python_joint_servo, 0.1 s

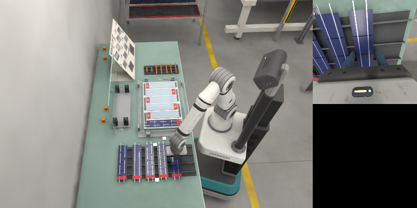R joints -59 18 122 0 40 128, 278 367 18, 0 0 -100, -94 -35 0, 60. Torso joints 425. Base. Camera 203 972 1322, 18 -58 -79, -95 -30 0
arm.servo_j([-1.034, 0.314, 2.127, 0.004, 0.701, 2.240])
arm.gripper.move(0.060)
torso.move(0.425)
base.move(0.000, 0.000, 0.000)

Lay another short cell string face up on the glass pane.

arm.servo_j([-1.034, 0.317, 2.127, 0.004, 0.697, 2.240])
arm.gripper.move(0.048)
